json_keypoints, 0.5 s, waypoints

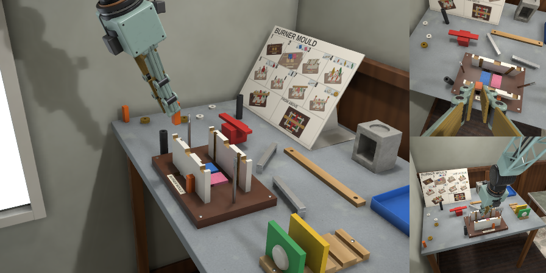R 868 100 213, 38 7 -92, 15 -99 -1, 15. Base. Camera 580 -729 571, 37 81 -45, 91 -41 0
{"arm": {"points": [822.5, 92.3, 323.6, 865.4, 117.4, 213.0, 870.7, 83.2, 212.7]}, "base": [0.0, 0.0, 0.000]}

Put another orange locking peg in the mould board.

{"arm": {"points": [817.3, 93.7, 219.9, 860.6, 104.9, 108.1, 861.2, 84.9, 108.1]}, "base": [-0.1, 0.0, 0.000]}
